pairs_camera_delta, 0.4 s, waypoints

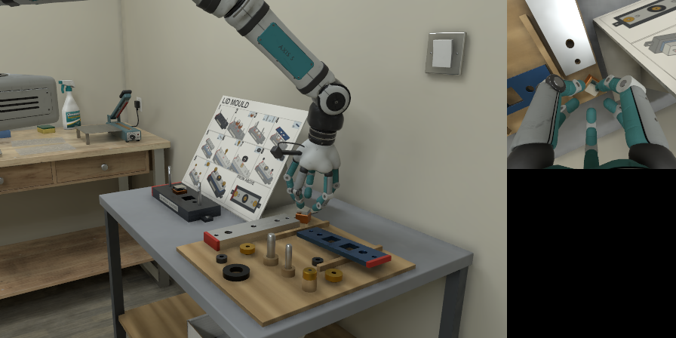R 129 70 1072, -13 89 43, 65 -25 71, 42, tips 0 -29 147, 28 -9 147, 17 24 147, -17 23 147, -28 -9 147. Base. Camera 413, 1 -97 -26

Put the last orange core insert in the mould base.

position x=-8 y=+25 z=+16 rotation rx=-2.8 ry=+1.4 rz=-1.5 grip=-5 thumb thumb_x=+0 thumb_y=+2 thumb_z=+0 index index_x=-2 index_y=+0 index_z=+0 middle middle_x=-2 middle_y=-2 middle_z=+0 ring ring_x=+1 ring_y=-1 ring_z=+0 little little_x=+2 little_y=+0 little_z=+0 | base forward=+0 left=+0 turn_left=+0.0
